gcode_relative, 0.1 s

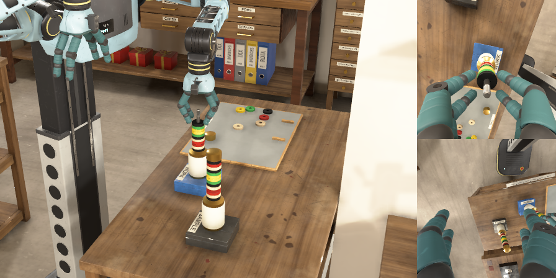R 343 -379 452, 0 0 -100, 0 100 0, 112, tips 19 -66 131, 19 66 131, -19 66 131, -19 -66 131. L 469 -76 223, 1 -4 -100, -92 -39 1, 32, tips 18 24 131, 19 -24 131, -19 -24 131, -19 24 131. Base. Camera 1265 -1345 953, -45 76 -47, 85 52 1

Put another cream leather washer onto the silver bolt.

T2 G91 G1 X-5.2 Y10.6 Z7.2 A0.0 B0.0 C0.0 S33.2
